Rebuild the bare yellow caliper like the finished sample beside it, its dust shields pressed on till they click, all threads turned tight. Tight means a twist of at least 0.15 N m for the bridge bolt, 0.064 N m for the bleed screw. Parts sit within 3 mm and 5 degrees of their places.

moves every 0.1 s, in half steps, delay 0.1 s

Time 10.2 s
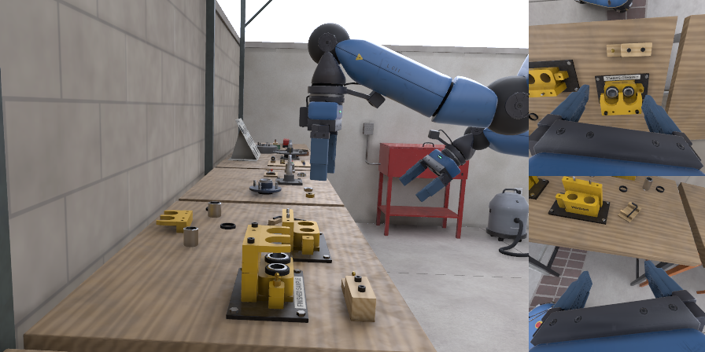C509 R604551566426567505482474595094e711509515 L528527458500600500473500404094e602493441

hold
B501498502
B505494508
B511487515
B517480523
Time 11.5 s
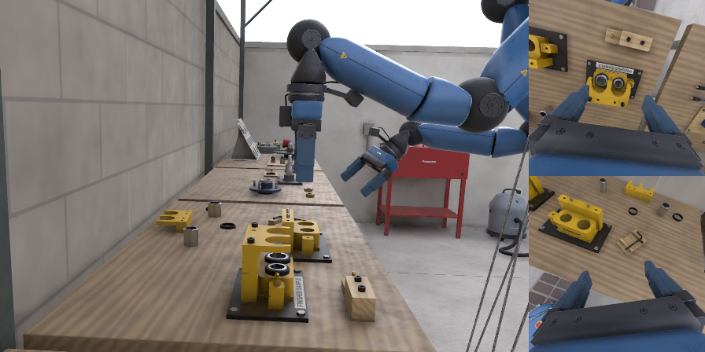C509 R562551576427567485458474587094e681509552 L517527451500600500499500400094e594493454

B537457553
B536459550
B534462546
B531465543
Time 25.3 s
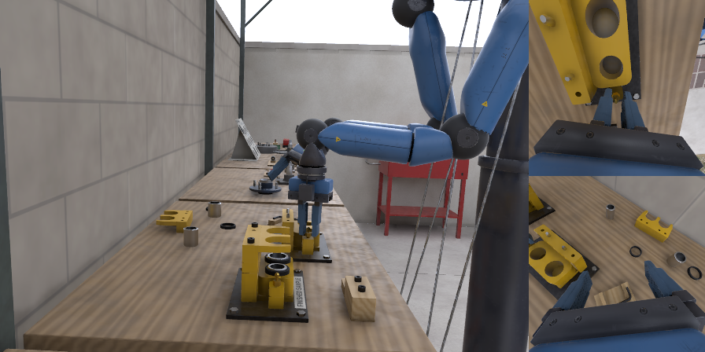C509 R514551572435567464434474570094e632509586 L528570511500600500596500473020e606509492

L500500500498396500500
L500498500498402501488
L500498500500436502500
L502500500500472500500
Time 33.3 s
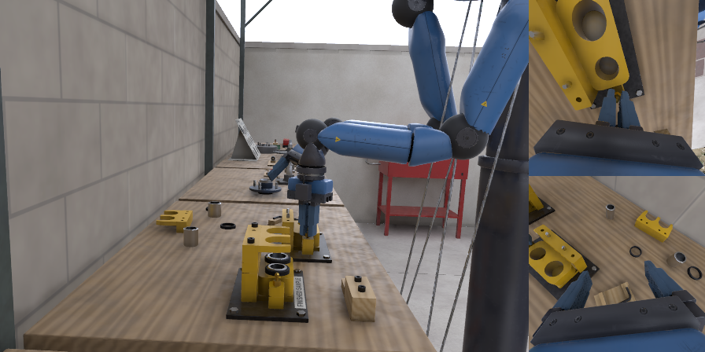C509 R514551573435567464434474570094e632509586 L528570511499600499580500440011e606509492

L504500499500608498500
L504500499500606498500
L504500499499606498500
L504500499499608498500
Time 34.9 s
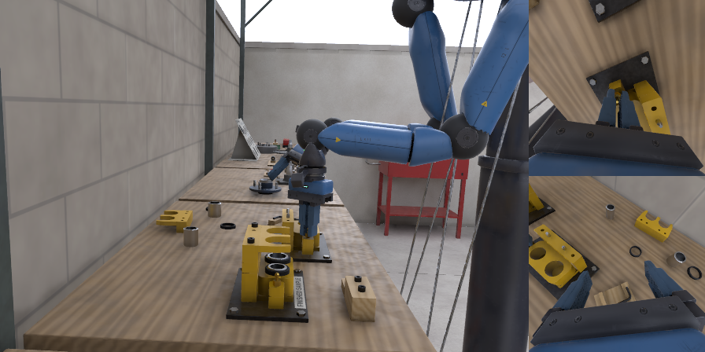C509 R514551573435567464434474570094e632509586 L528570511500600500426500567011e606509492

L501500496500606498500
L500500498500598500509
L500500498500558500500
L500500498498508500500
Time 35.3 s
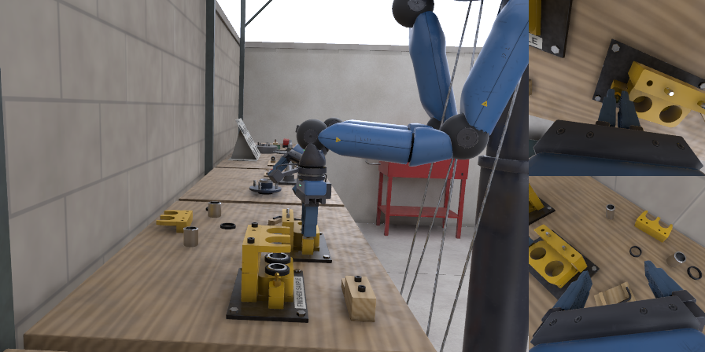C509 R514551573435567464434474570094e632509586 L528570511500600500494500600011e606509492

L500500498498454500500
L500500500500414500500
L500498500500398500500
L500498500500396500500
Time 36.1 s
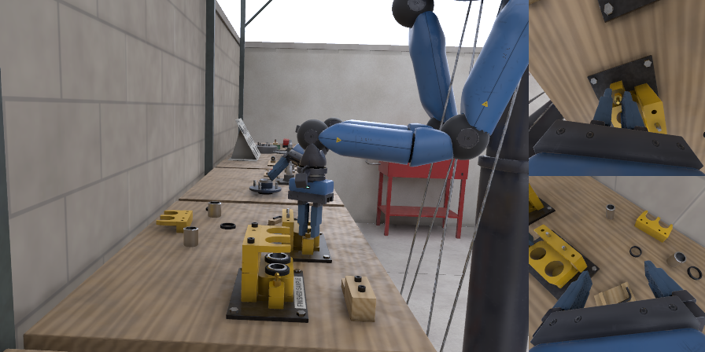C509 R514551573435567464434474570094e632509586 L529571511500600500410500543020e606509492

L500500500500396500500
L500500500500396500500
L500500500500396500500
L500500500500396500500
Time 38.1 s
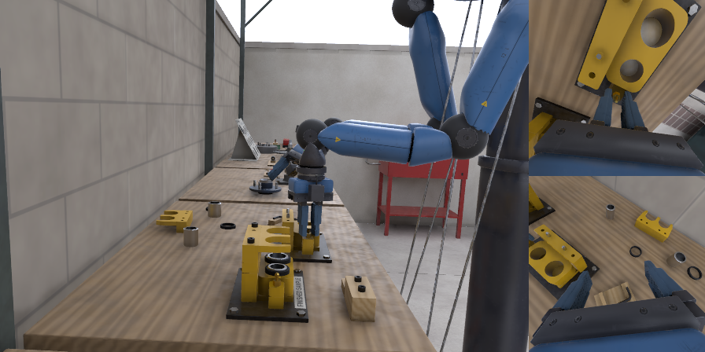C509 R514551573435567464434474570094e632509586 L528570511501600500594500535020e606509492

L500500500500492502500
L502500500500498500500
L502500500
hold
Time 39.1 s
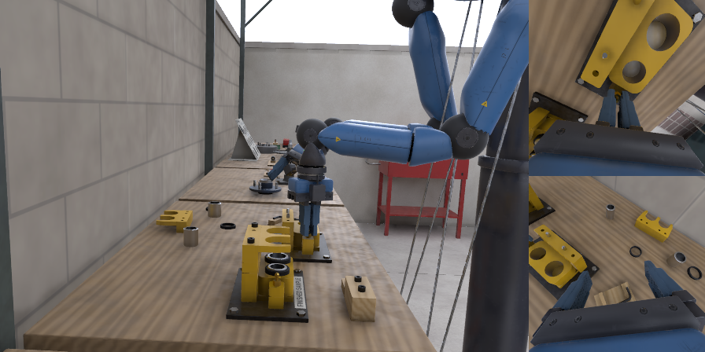C509 R514551573435567464434474570094e632509586 L528570511500600500597500525011e606509492

L502500500500606500500
L504500501500606498500
L504500501500604498500
L504500501500606498500
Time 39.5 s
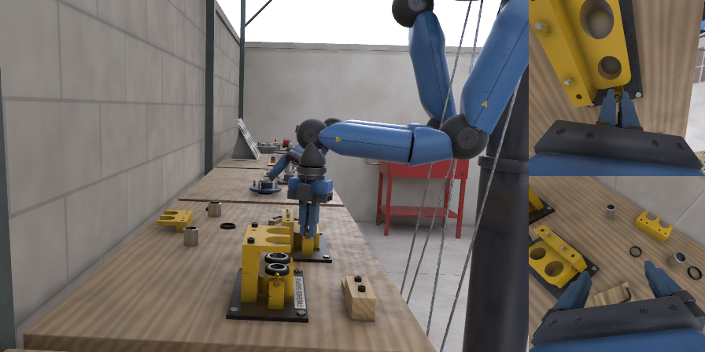C509 R514551573435567464434474570094e632509586 L528570511500600500585500448011e606509492

L504500501500606498500
L504500499499606498500
L504500499498606500500
L504500499500606498500
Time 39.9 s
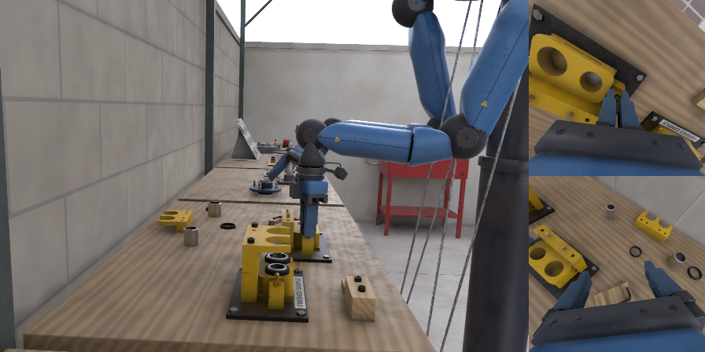C509 R514551573435567464434474570094e632509586 L528570511500600499521500402011e606509492

L504500499500606498500
L504500499500606498500
L504500499498606500500
L505500497498604500500
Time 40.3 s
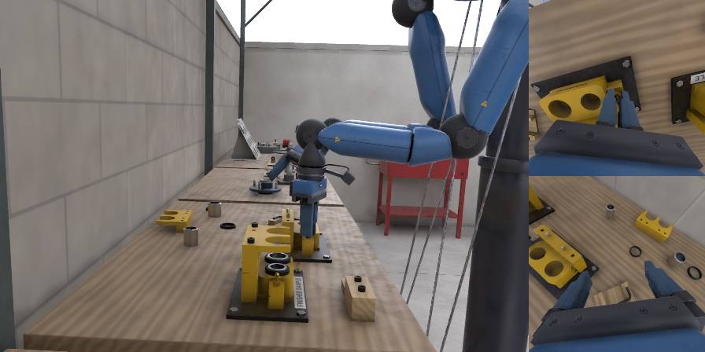C509 R514551573435567464434474570094e632509586 L528570511500600500444500417011e606509492

L505500497500606498500
L505500497500606498500
L503500497498606500500
L503500497498606500500
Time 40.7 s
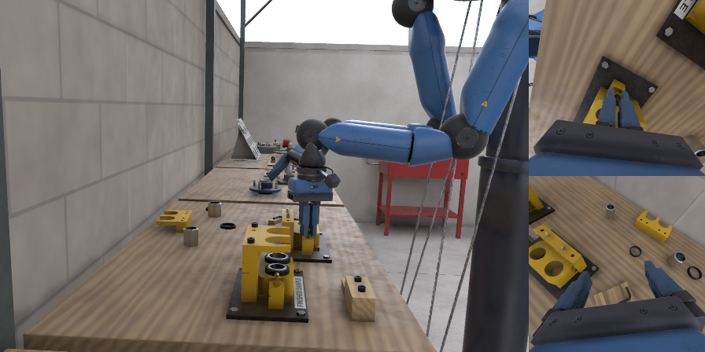C509 R514551573435567464434474570094e632509586 L528570511500600500401500483011e606509492

L503500497499604498500
L503500497499604498500
L503500497500606500500
L503500497500606500500
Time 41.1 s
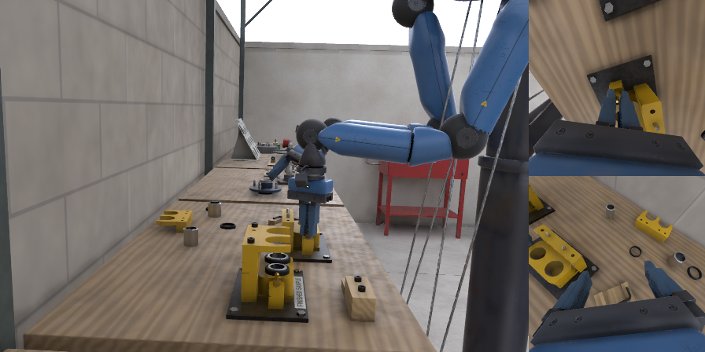C509 R514551573435567464434474570094e632509586 L528570511500600500419500559011e606509492

L503500497498606500500
L502500499498606500500
L500500498500598498509
L500500498500556498500
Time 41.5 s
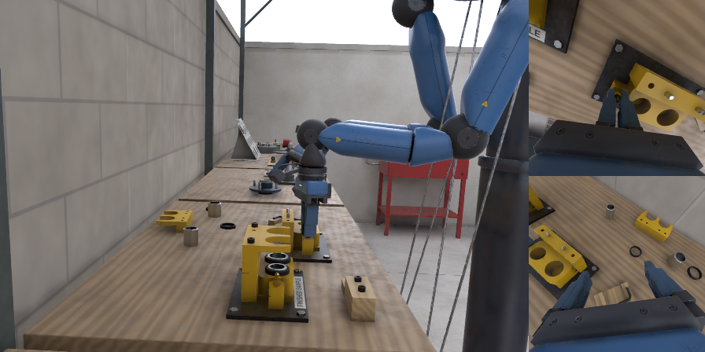C509 R514551573435567464434474570094e632509586 L528570511500600500486500599011e606509492

L500500498500506500500
L500500498500454500500
L500500500500414500500
L500500500498398500500
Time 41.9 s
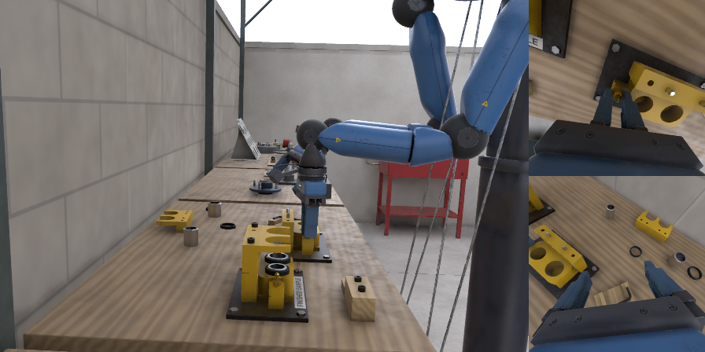C509 R514551572435567464434474570094e632509586 L529571511500600500477500597020e606509492

L500498500498396501500
L500498500500396502500
L500500500500396500500
L500500500500398500500
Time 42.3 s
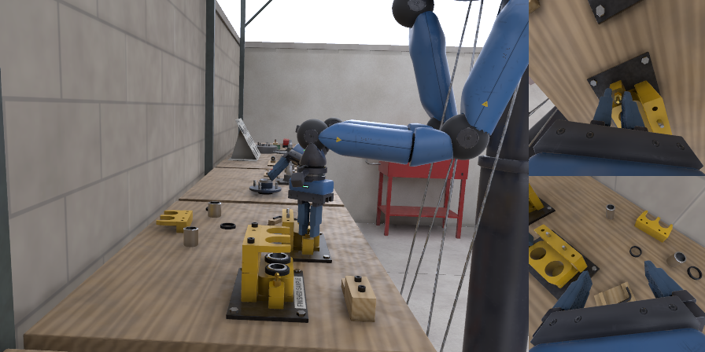C509 R514551573435567464434474570094e632509586 L529570511500600500414500552020e606509492

L500500500500396500500
L500500500500396500500
L500498500500396500500
L500498500500396500500
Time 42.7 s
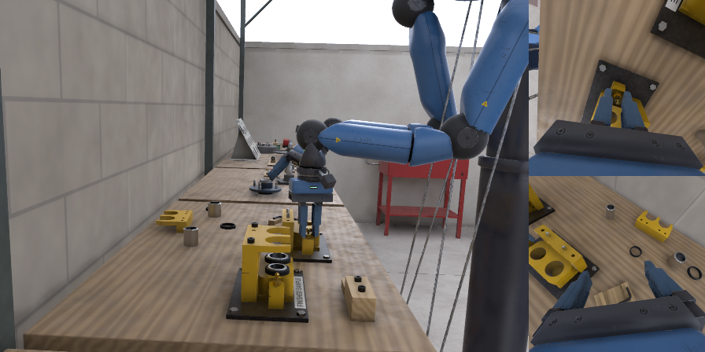C509 R514551573435567464434474570094e632509586 L528571511500600500403500476020e606509492

L500500500500396500500
L500500500500398500500
L500500500500396500500
L502500500500396500500
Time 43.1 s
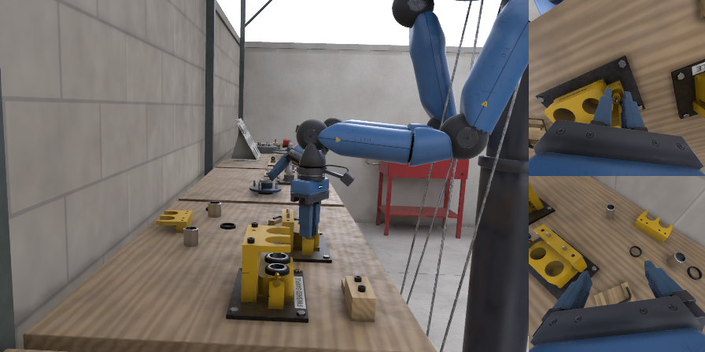C509 R514551573435567464434474570094e632509586 L528570511500600500449500414020e606509492

L502500500500396500500
L500498500500396500500
L500498500500396500500
L500500500498396500500
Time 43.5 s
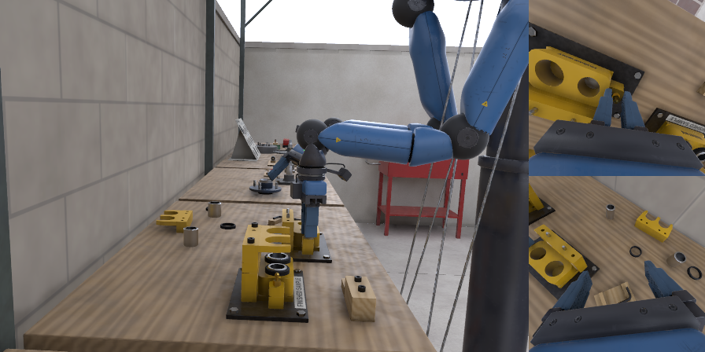C509 R514551573435567464434474570094e632509586 L528570511500600500526500403020e606509492

L500500500498398500500
L500500500500398502500
L500500500500396502500
L500500500500396500500
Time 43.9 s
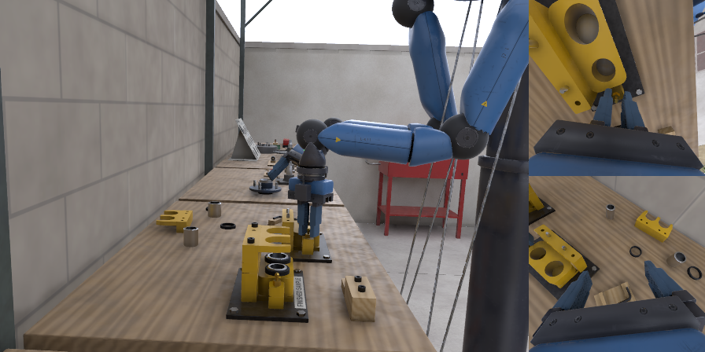C509 R514551573435567464434474570094e632509586 L529571511500600499587500451020e606509492

L500498500500396500500
L500498500500396502500
L500500500500404502488
L502500500500436500500
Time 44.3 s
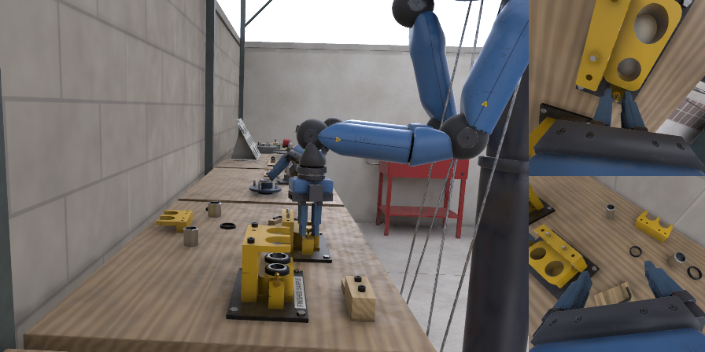C509 R514551573435567464434474570094e632509586 L528570511500600499596500527020e606509492

L502500500500472500500
L500500500500492500500
L502500500
hold
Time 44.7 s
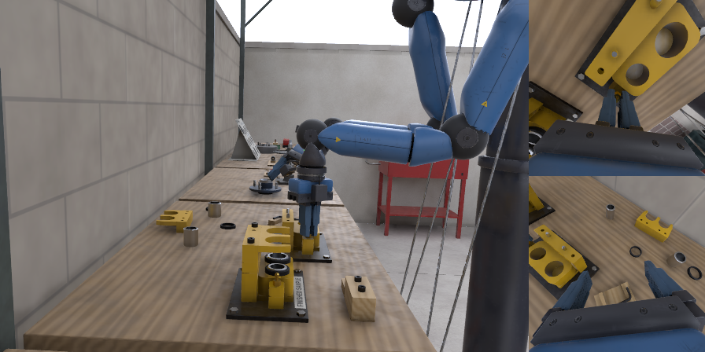C509 R514551573435567464434474570094e632509586 L528570511500600499589500546011e606509492

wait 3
L502500500500542500500
L502500500500584500500
L502500500500600498500
L502500500500602498500
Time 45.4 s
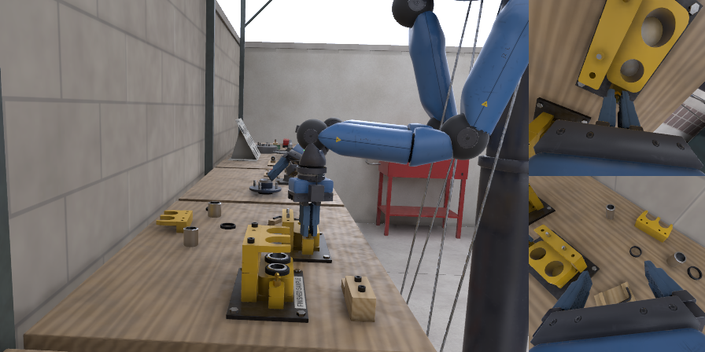C509 R514551572435567464434474570094e632509586 L528570511500600499599501517011e606509492

L504500501500602498500
L504500501500602498500
L504500501500602498500
L504500501500600498500
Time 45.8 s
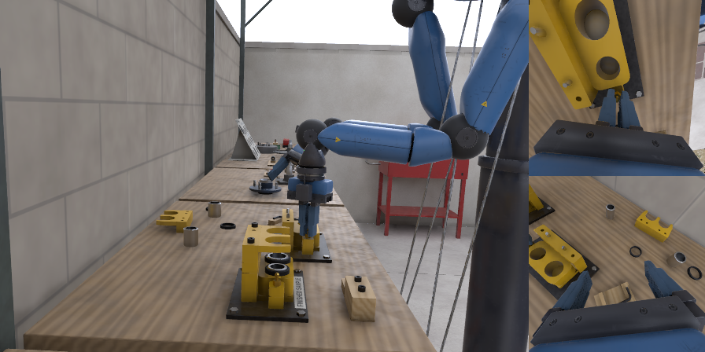C509 R514551573435567464434474570094e632509586 L528570511500600500582500443011e606509492

L504500501500602498500
L504500499500602498500
L504500499500602498500
L504500499498602500500
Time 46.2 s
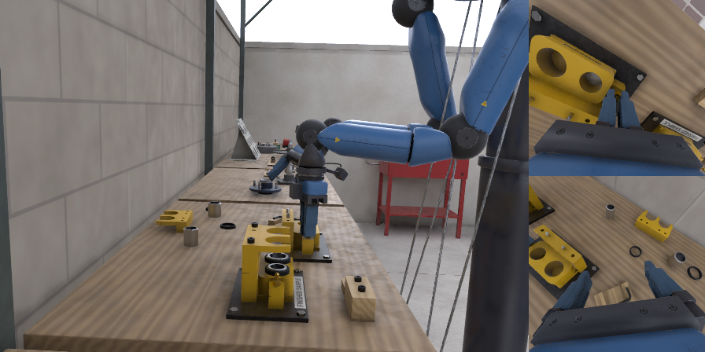C509 R514551573435567464434474570094e632509586 L528570511500600500520500402011e606509492

L504500499498602500500
L504500499500600498500
L505500497500600498500
L505500497499602498500
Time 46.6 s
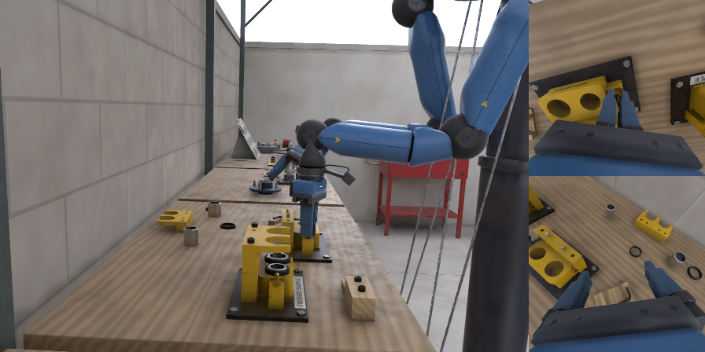C509 R514551573435567464434474570094e632509586 L528571511499600500446500416011e606509492

L505500497499602498500
L505500497498602500500
L503498497500602500500
L503498497500602498500
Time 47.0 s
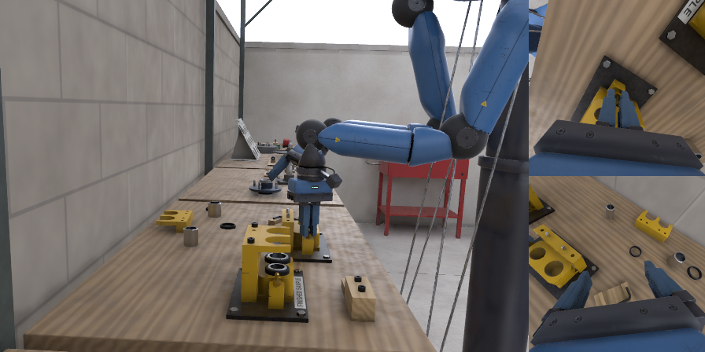C509 R514551573435567464434474570094e632509586 L528571511500600500403500477011e606509492

L503498497499602498500
L502498499498596500500
L504498501500560500500
hold
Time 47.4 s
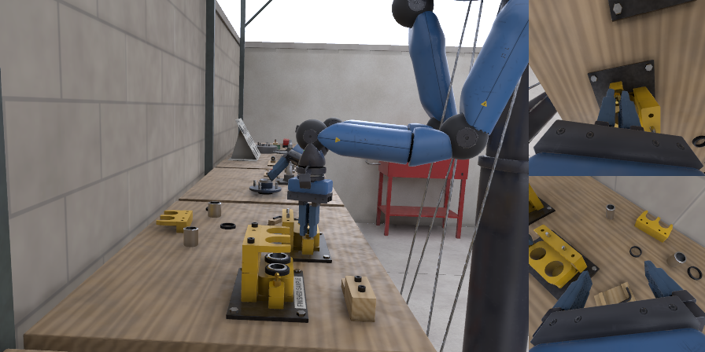C509 R514551572435567464434474570094e632509586 L528571511500600500413500549012e606509492

hold
hold
L502498500500500500500
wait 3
R487500501515488506500 L502498499500500500510
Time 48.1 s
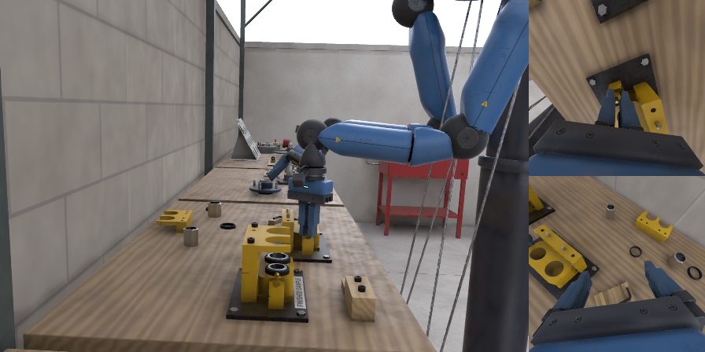C509 R514551572435567464434474570094e632509586 L528571511500600500418500557012e606509492

R470500503532474510500 L504498499500500498508
R455502505548460514500 L504496499
R447502507558452517466 L504492499
R444500508560448517500 L500482498
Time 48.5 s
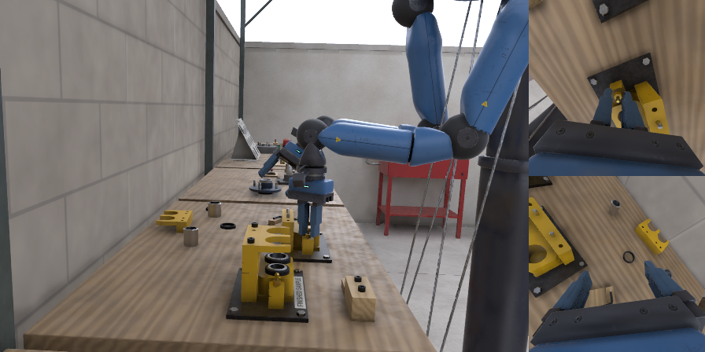C509 R506552573437571469424451543094e625511588 L529570511500600500418500557020e606509492

R442500508560446515500 L501470496500502502500
R440500507561444513500 L504460474498506510500
R440500507559442513500 L508458446497512520505
R443500506559442513500 L512460421493516529500
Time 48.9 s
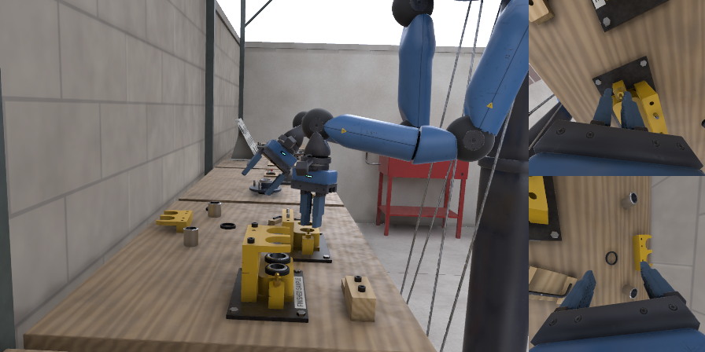C509 R493552575440576476425435483073e611513589 L529563507495600499420497560020e609510491

R445500507559442511500 L515462407487520536500
R445498507557440510500 L517462399480520538500
R442498508555438510500 L516462397474520537500
R442500510556438508500 L516462399468518535500
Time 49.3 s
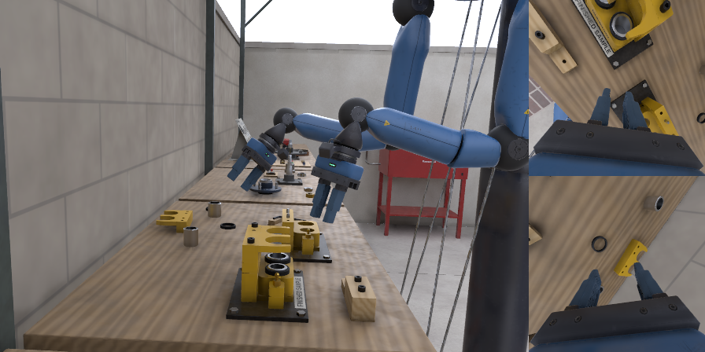C509 R480552576442580483452450428060e596513589 L533554486468594490432485572025e627513486

R440500509556440508500 L515462399463514532500
R440500509556438508500 L515462399460510527500
R441500512556438506500 L516464405461508523500
R442498516556438506500 L514470427467506516500
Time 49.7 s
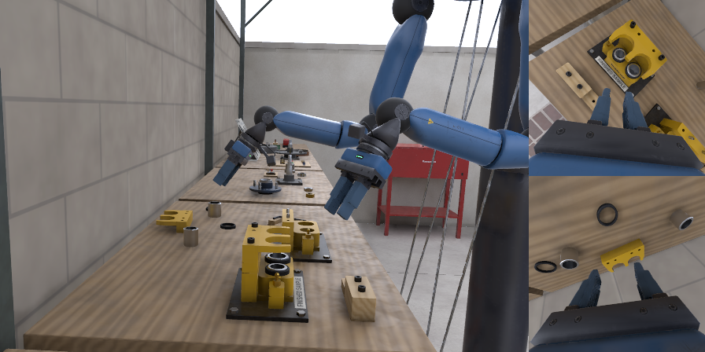C509 R467553578443582491497486401060e582511588 L537546464447580471443492582025e645513486

R443498521554438506500 L510480451475502510500
R442498524555440504500 L503490474486500507500
R444500527557440504500
R445500531557438504500
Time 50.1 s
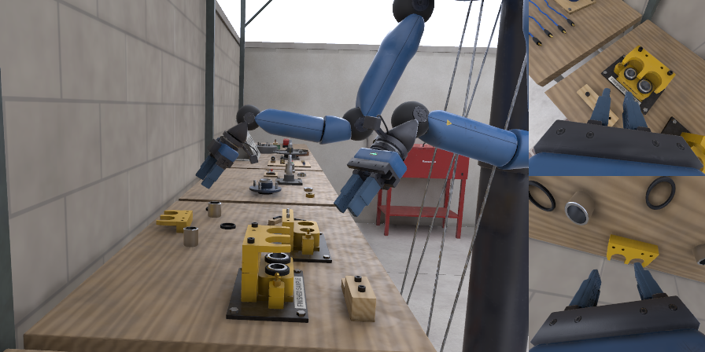C509 R454552583442582499542528413060e569507587 L539542455441571461445501583025e652512487

R448498534559440503500
R449496537560440501500
R451498539560442499500
R457500547560444499500
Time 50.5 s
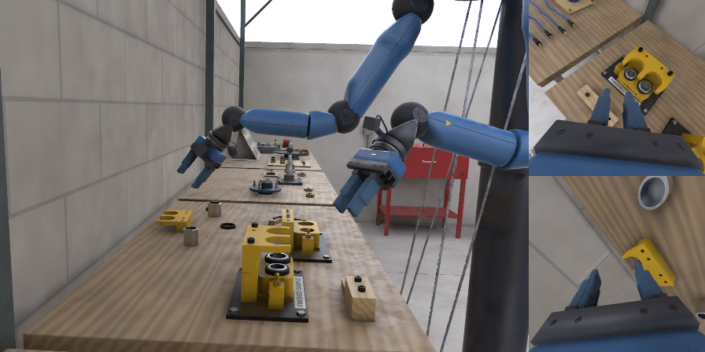C509 R442552591440579508571558461060e559502588 L538543455441571461445501583025e652512487

R471504550561444497500
R503508546561444495500
R533510539563444495500
R551510527564444493500
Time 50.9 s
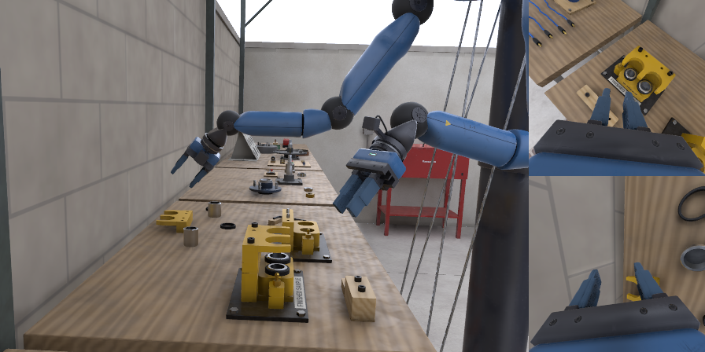C509 R439554601436575517577560522060e554499589 L538543455441571461445501583025e652512487

R556508514562446491500
R558510508562446491500
R555510510564448492500
R551512509563452489500 L500500500
